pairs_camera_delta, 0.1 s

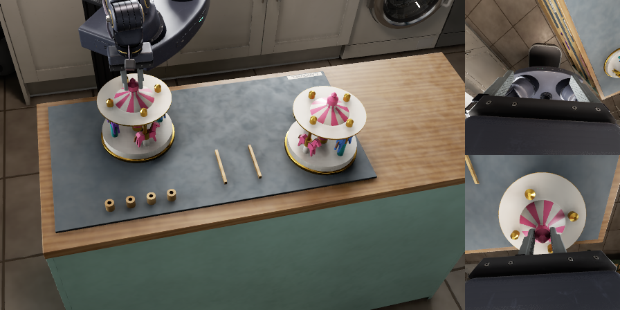R -268 -190 1532, -6 64 76, -97 14 -19, 28. L 23 -671 1681, -6 64 77, -42 68 -60, 110. Base. Camera 1276, 6 -64 -76

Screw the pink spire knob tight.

R: position x=+0 y=+0 z=+0 rotation rx=-1.6 ry=+18.9 rz=+22.6 grip=-28 | L: position x=+0 y=+0 z=+0 rotation rx=-0.1 ry=+0.0 rz=+0.0 | base forward=+0 left=+0 turn_left=+0.0
